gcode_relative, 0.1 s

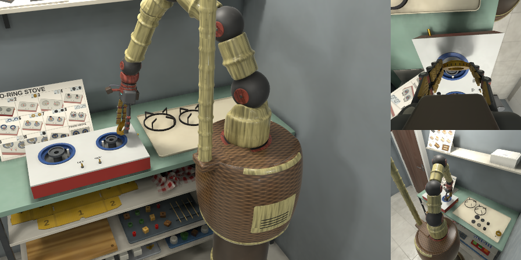R 498 340 163, -1 20 -98, -100 1 1, 72. Base. Camera -943 639 1079, 76 -34 -55, -40 -92 1

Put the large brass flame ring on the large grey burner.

G91 G1 X1.3 Y20.1 Z-0.4 A3.6 B-0.1 C-0.2 S60.5
